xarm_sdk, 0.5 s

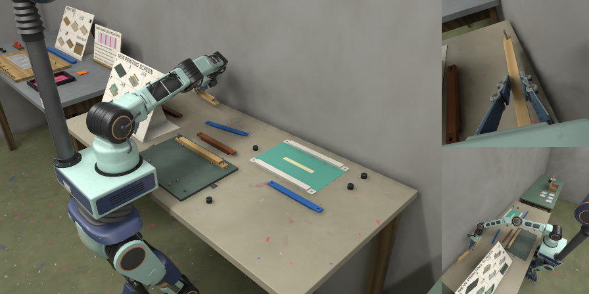R 719 444 68, 14 68 -72, 99 -13 7, 23. Base. Camera -433 -1036 879, 56 65 -52, 74 -67 -4
arm.set_servo_cartesian([719.2, 444.0, 68.3, 174.1, -43.9, 86.6])
arm.set_gripper_position(141)
base.move(0.0, 0.0, 0.0)

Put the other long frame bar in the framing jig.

arm.set_servo_cartesian([686.3, 398.7, 115.7, 174.9, -44.1, 70.7])
arm.set_gripper_position(0)
